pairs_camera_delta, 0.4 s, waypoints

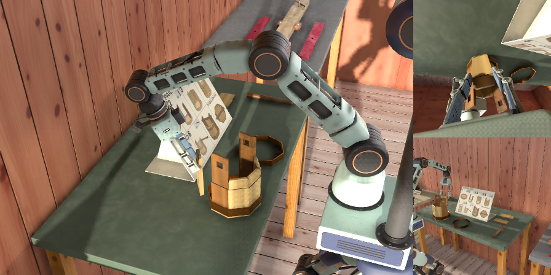R -43 62 1439, 47 70 54, -15 -54 83, 57. Base. Camera 1856, -3 -82 -57

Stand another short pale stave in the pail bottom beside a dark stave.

position x=+9 y=+0 z=+3 rotation rx=+0.7 ry=+0.8 rz=-1.4 grip=-10 | base forward=+0 left=+0 turn_left=+0.0
